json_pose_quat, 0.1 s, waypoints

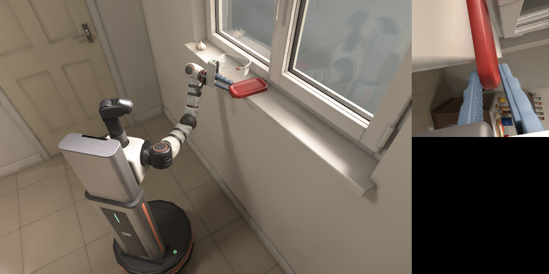R 385 -412 1130, -32 -93 -15, -5 -14 99, 25. Camera -607 -604 1833, 67 22 -71, 25 -97 -6
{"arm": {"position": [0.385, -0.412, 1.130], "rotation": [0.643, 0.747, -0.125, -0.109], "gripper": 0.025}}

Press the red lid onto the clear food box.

{"arm": {"position": [0.385, -0.411, 1.132], "rotation": [0.644, 0.747, -0.129, -0.104], "gripper": 0.009}}
